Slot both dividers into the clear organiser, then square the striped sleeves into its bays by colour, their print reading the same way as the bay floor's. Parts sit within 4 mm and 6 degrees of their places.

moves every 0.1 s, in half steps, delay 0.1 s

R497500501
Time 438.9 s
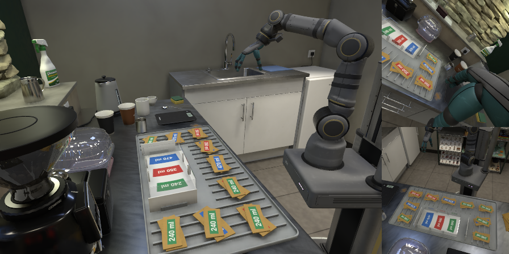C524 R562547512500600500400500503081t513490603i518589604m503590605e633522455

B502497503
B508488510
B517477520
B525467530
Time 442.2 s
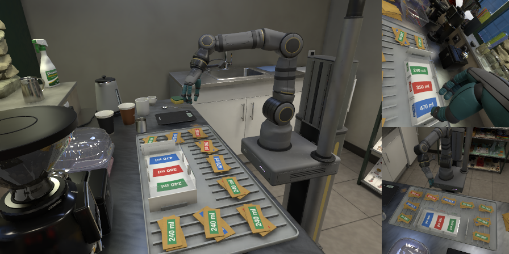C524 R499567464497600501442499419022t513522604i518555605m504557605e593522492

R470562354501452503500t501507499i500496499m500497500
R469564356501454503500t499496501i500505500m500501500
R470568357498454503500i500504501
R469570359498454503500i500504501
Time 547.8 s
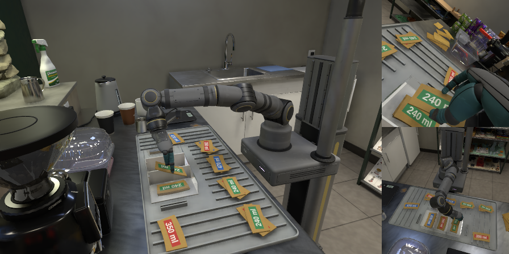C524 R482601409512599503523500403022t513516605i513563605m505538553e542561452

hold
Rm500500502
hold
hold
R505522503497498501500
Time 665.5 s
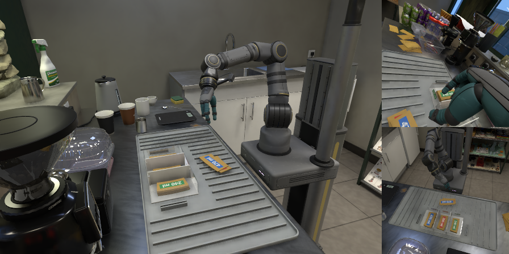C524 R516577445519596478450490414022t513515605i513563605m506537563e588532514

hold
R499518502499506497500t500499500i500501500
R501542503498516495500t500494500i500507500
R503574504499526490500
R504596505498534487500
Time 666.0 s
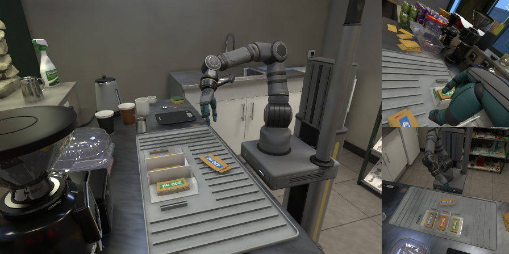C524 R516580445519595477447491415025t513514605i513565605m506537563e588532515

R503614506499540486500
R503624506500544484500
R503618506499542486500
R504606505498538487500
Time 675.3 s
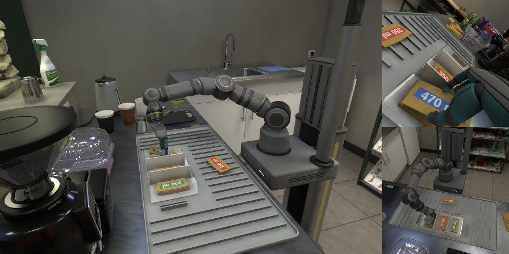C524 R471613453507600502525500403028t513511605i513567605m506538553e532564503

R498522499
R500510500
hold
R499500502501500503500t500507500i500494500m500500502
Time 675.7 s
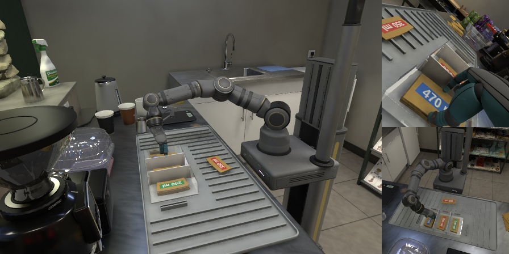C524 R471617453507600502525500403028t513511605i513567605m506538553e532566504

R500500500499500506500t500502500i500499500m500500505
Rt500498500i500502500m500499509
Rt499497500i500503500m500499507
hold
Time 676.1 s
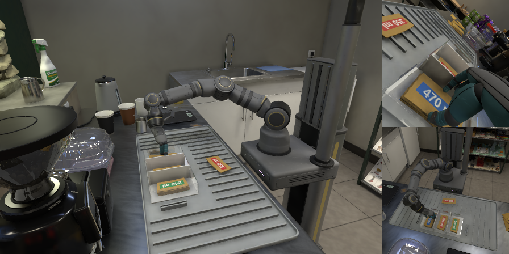C524 R471617453504600501525500403029t513511605i513568605m506537560e532565505

Rt500498500
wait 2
R501482503
R502464501500504500500
R509446500497516496500
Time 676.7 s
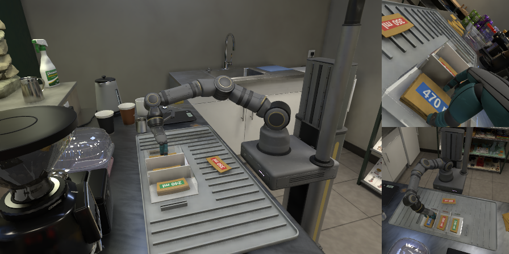C524 R471617453504600501525500403032t513509605i513570605m506537562e532565505

R520440497496532491500
R540438495493548487500
R562444491491560483500t500502500i500498500e580414545
R579454490490566481500t500504500i500495500e601404541
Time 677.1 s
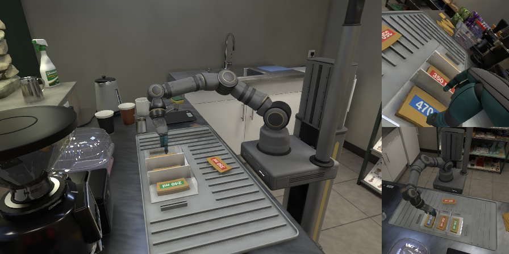C524 R474607452508600499509498400032t513509605i513570605m506537562e537558508

R591466489490566481500t500502500i500498500
R594476489490568481500t500504500i500496500
R596482488490566481500t500499500i500501500
R592486488492564482500t500499500
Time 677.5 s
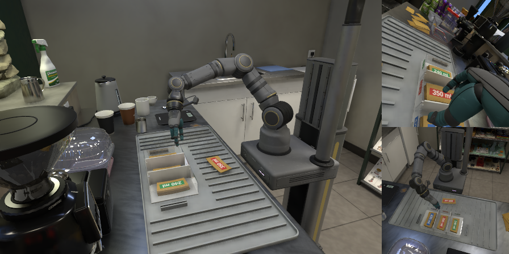C524 R488600450515598488470493405027t513512605i513566605m506537562e556542514

R587492489493560480500
R586500491493558480500e615462480
R587502492493560480500e612484506
R587500492492558482500
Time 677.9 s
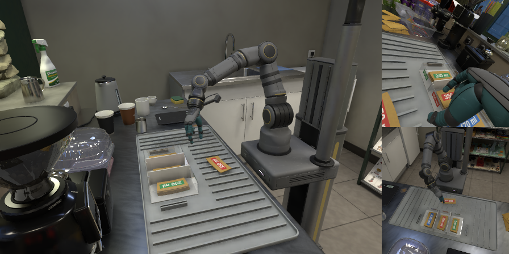C524 R504598447519596477437494423029t513511605i513567605m506537562e578531509

R581498491493554484500
R568498490493546487500
R552498493496536491500
R534498496498524492500
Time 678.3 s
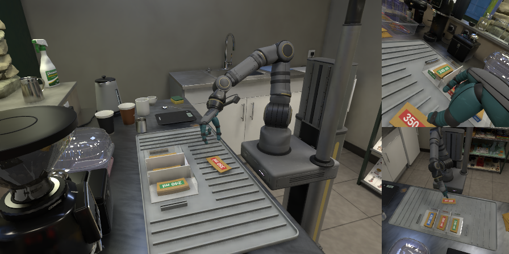C524 R518598445518592466415498448029t513511605i513567605m506537562e595532513

hold
R504500500499504497500
hold
hold
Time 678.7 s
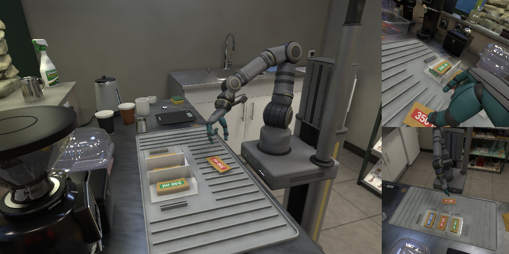C524 R523598444518591464410500457029t513511605i513567605m506537562e602532513

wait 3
R497500501
hold
hold
R497504501
R497516501e498516499
R498534499e500534500
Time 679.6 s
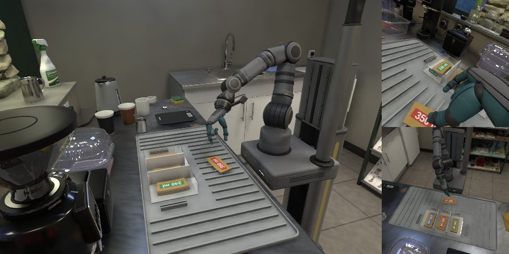C524 R523598445518591463410500457029t513511605i513567605m506537562e601532513

R498552499e498548499
R498562499e496552500
R497562501e496552500
R499558502e498552499
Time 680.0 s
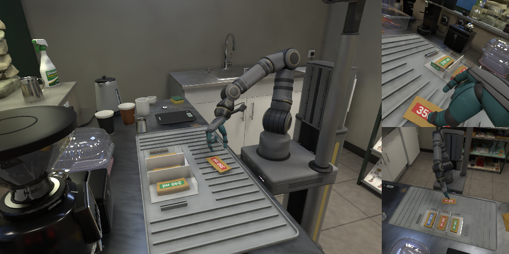C524 R522607444518591464410500457029t513511605i513567605m506537562e601539513

R499552502e500552500
R500548500e503552499
R498536499e506552501
hold
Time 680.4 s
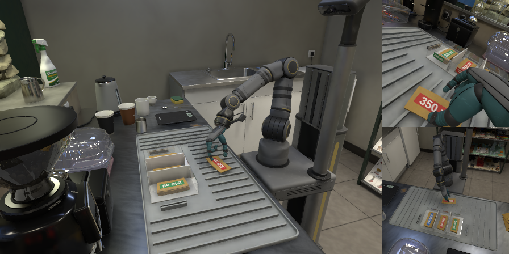C524 R523616445518591464410500457029t513511605i513567605m506537562e601548513

hold
hold
R499502502
hold
hold
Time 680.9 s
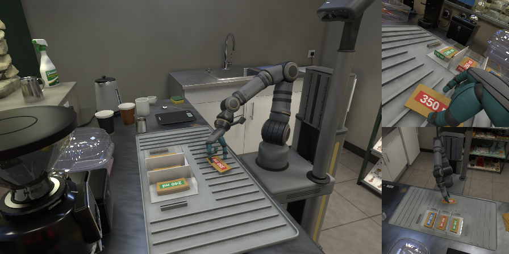C524 R522617444518591464410500457029t513511605i513567605m506537562e601552513

R497502501
R498510499
R498518499
R498520499
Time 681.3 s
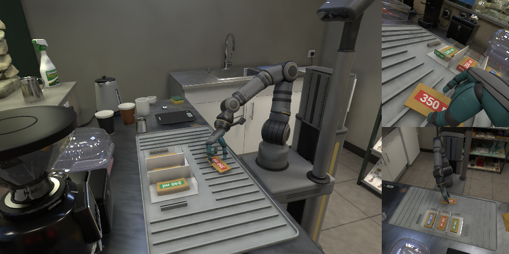C524 R522618444518591463410500457029t513511605i513567605m506537562e601552513

R498518499
R497510501
Rt500502500i500498500
R499504502498500499500t499505500i500496500
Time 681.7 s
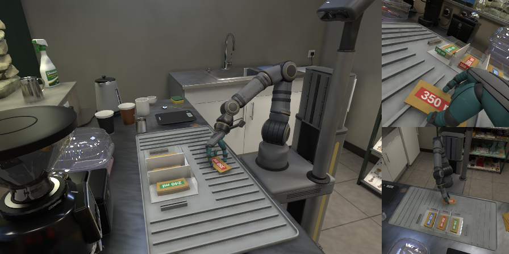C524 R522621444518591463410500457029t514511605i513567605m506537562e600552512

R500504500495500497500t500509499i501492499m500500498
R500504500493500496500t500511499i501490499m500500497
R500504500491498495500t499511499i500490499
R500504500491500495500m500500497
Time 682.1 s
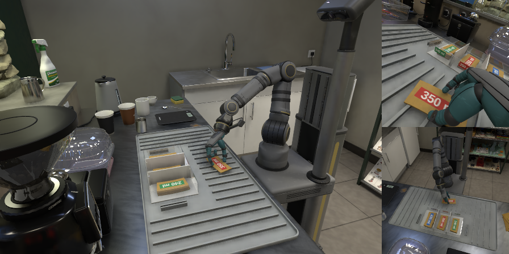C524 R522621444519590461410500457025t514513605i513565605m506537560e599552513

R499506502493500496500
R499506502493500496500i501491499m500500497
R499504502493500496500
R500500500
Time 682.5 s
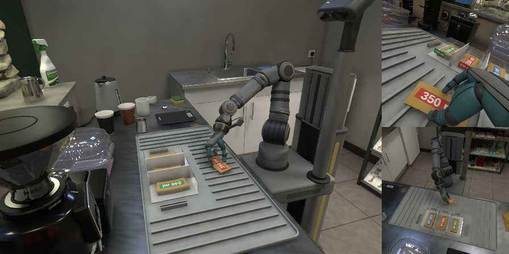C524 R522621445521588457410500457025t514513605i513565605m506537556e598553515

R498494499m500500498
R498484499
R498476499t500508499i500492499m500500498
R499480502t500505499i500495499m500501499
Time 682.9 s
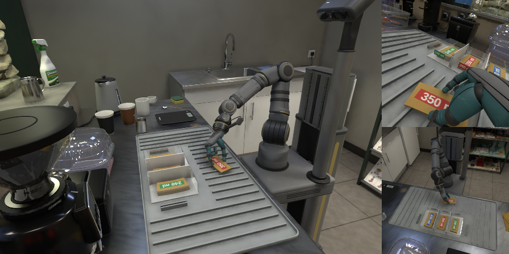C524 R522619444522587455410500457025t513514605i513565605m506537554e598553516

Rt500504499i500496499m500501501
Rm500500502
hold
Rm500500502
hold
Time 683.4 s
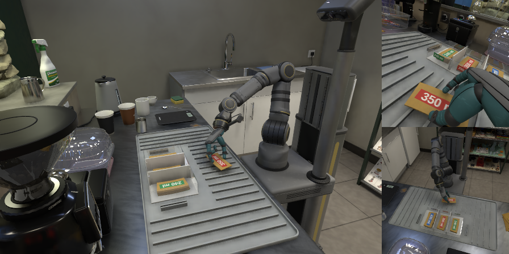C524 R522617445522587455410500457025t513513604i513565605m506537556e599553516

R497496498502490501500
R493490496503476506500
R489484496507458513500
R487480495508446518500
R485478494509438521500
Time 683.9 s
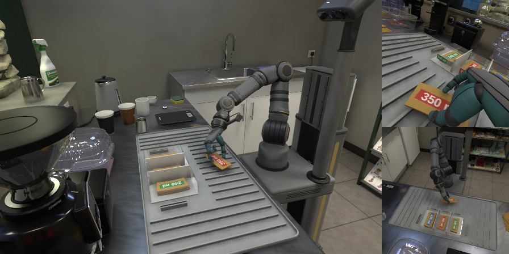C524 R522616444524588459415498447026t513513604i513565605m506537557e596553517

R483478493511434522500
R483478493511434522500
R483478493512434520500t500506500i500494500
R482480492512434520500m500500499e439502482
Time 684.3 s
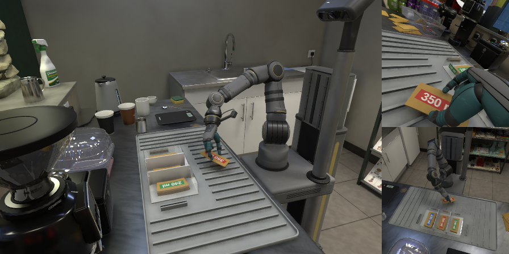C524 R519612444525593474442493419026t513513604i513565605m506537557e586553516

R482480492511432522500t501508499i501492499m500500498e437504481
R480482491509434521500e436506483
R480484491511434522500t500510498i501491498m500500498e436508483
R480488491510438519500i501491499m500500498e438512483
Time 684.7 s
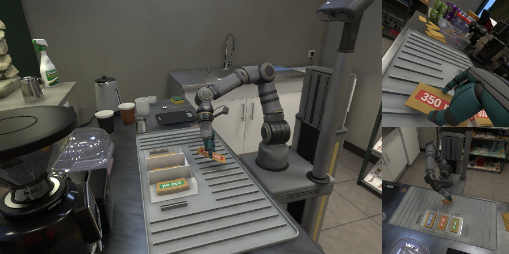C524 R516609443520597490479494402025t513513605i513565605m506537555e576553513

R482492492510444519500
R485494494507454516500
R489496496507464513500
R492498498505476507500
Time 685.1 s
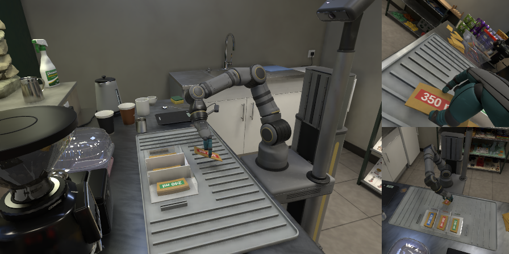C524 R513608442510599500513499401025t512514604i513565605m506537553e566555511

Rt500506499i500493499
Rt500503500i500496500m500500501
Rm500500502
Rm500500503
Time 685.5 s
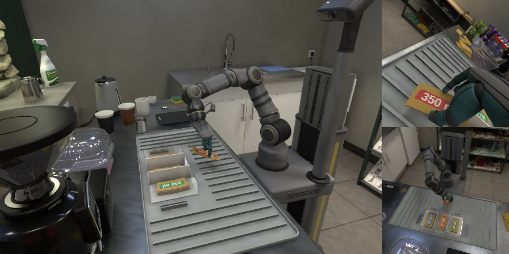C524 R512607441507600504524502403025t512514604i513565605m506537553e563557510

Ri500496499
R498498499
R498488499e500490500
R500474500e500474500
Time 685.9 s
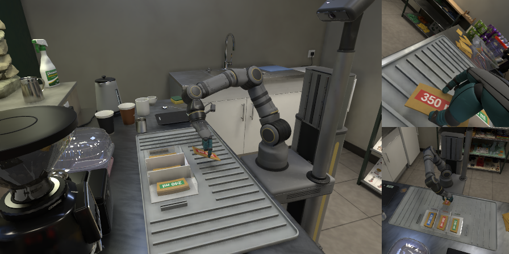C524 R512607441507600504524502403026t512513605i513565605m506537556e563556510

R500460500e499460502
R499458502e499458502
R499468502e499468502
Re500484500
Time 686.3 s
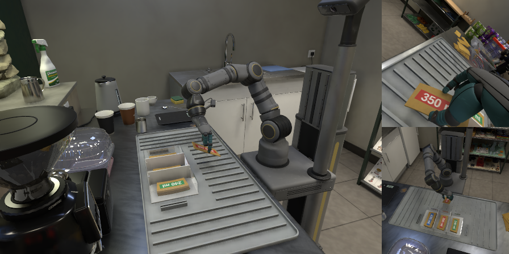C524 R512602441507600503524502403026t512513605i512565605m506537556e563551510

hold
hold
R481498494
R460498489497498501500
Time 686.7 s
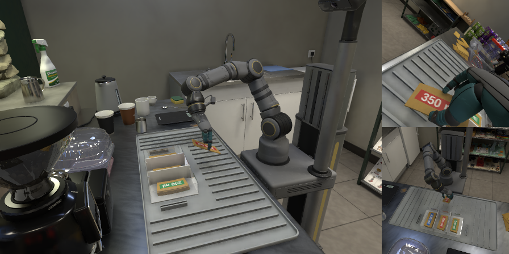C524 R512600441507600504524502403026t512513605i512565605m506537556e563549510

R432500482
R414500477t501505500
R397500472t501506499i501495499
R389500469t501507499i501494499m500500499
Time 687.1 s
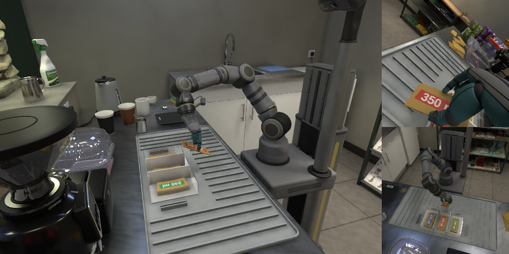C524 R500600438507600502525501403026t513513605i512565605m506537556e553554508

R390502470t501508499i501493499
R403502473i501491499m500500498
R420502478499502502500t501510499m500500498
R438500483m500500498
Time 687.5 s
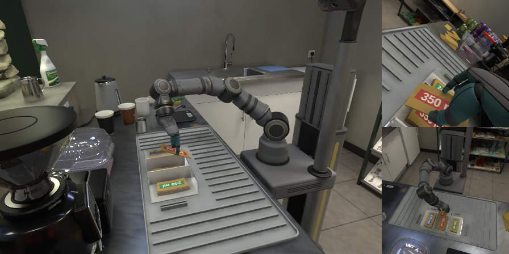C524 R482600433507600502525500403026t513513605i513565605m506537555e538566496

R462500490
Ri500490499
Rt500508499i500492499
Rt500505499i500495499
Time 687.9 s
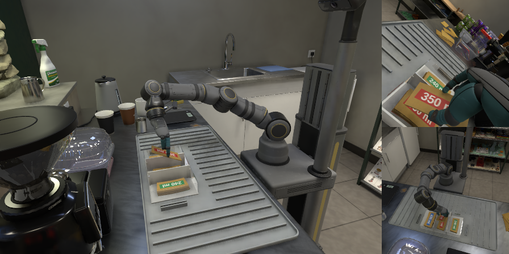C524 R476600431507600502524500403025t513514605i513565605m506537553e533573487

Rt500504499m500500501
Ri501496500m500500502
Rm500500503
Ri500496500
R501498503
hold
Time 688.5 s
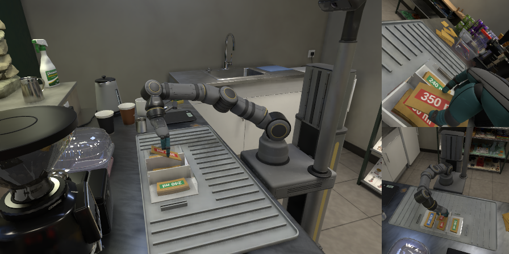C524 R476600431506600502524500403025t513514604i513565605m506537556e533573487

R502498501
hold
hold
hold
R504522505
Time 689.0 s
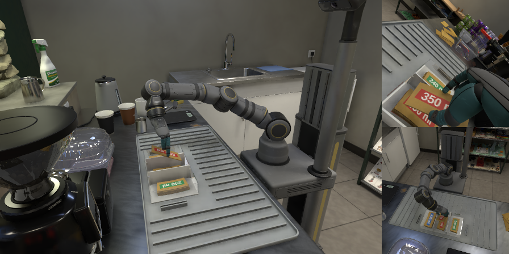C524 R476600431506600502524500403025t513514604i513565605m506537556e533573487

R508546507
R507564508e505492540
R503570504e499500527
R497564501
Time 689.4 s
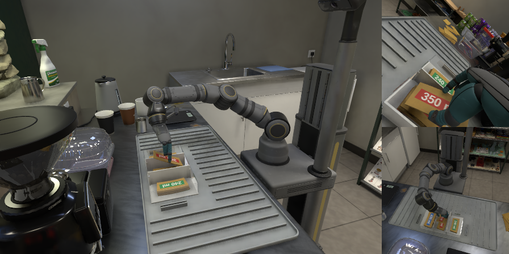C524 R477607432506600502524500403025t513514604i513565605m506537556e533572492

R494554499501502498500
R493536501
R496522500
hold
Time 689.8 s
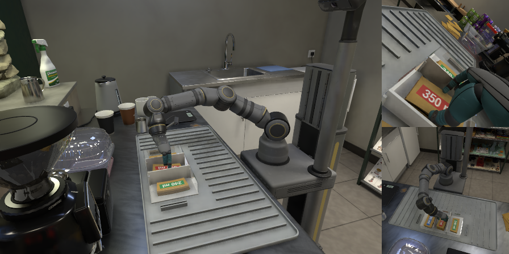C524 R476616432507600502523501403025t513514604i513565605m506537556e532574494

R500504500t500504500m500499501
R501500503500500504500t500502500i501497500m500499502
R501500503499500506500t499499500i500501500m500499504
Rt500497500i500503500m499500505
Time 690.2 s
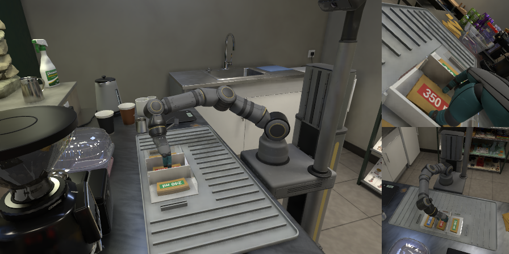C524 R476617432506600502523501403025t513513604i513565605m506536558e532574494

hold
Rt500497500
Rm500500501
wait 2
R500482500t500498500
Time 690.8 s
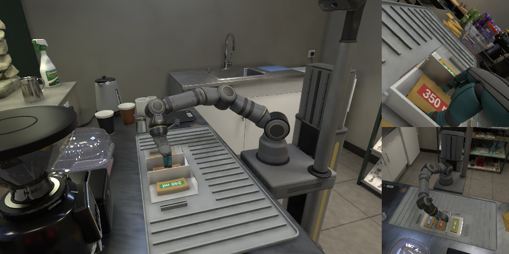C524 R476617432505600502523501403028t513512604i513568605m505536562e533573495

R500464500500502500500t500497500
R504448505497514498500
R509442508496530495500
R522436517493546492500t500501500
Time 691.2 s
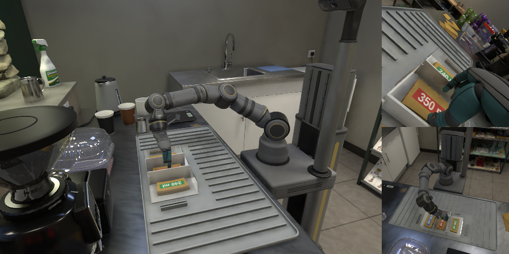C524 R477611432505600501519500402030t513509604i513568605m505536562e534571495

R535432527492558489500t500498500i500503500e573422553
R548436536493564487500t500494500i500508500
R555442540492566486500i500507500
R562450542492566486500
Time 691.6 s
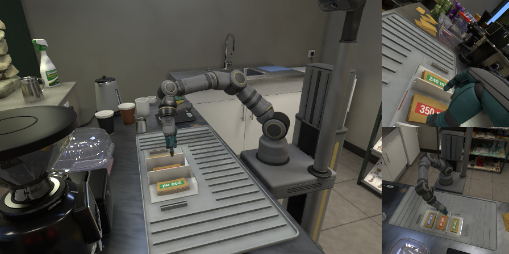C524 R483600437510599494485496401036t513506605i513573606m505536562e545560503

R563454543492566486500
R556464539493558487500
R548474534494548490500
R541480530496542491500
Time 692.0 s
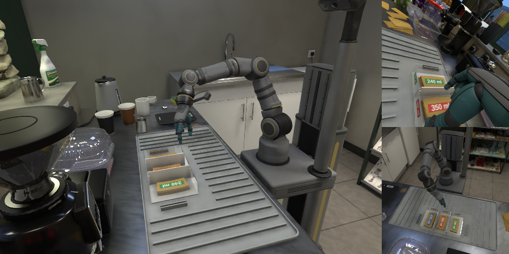C524 R494592443513598485450494414040t513504604i513575605m505536562e567546506

R542484531495542488500e586480494
R548486536495548488500e581496532
R556484543493552487500
R566480546492558489500
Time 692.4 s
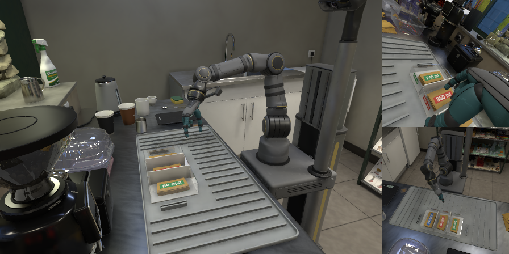C524 R501590448514597478428495430040t513504604i513575605m505536562e583542505

R568482545494560490500
R563486543494558490500
R555492538496550491500
R541496530498538492500
